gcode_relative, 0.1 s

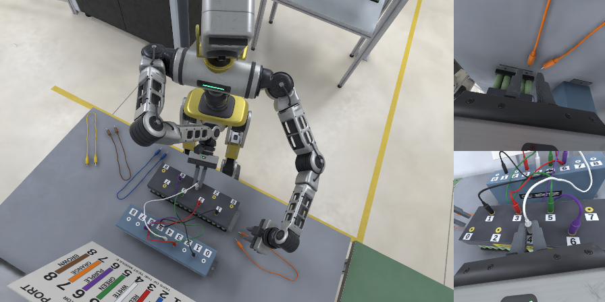R 376 6 114, 88 -3 -47, -3 -100 0, 12. L 510 235 59, -14 -48 -87, 96 -27 0, 26. Base. Camera 717 92 1102, -46 0 -89, -19 98 9

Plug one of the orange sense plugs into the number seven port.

T1 G91 G1 X0.0 Y0.0 Z0.0 A0.0 B0.0 C0.0 S0.0
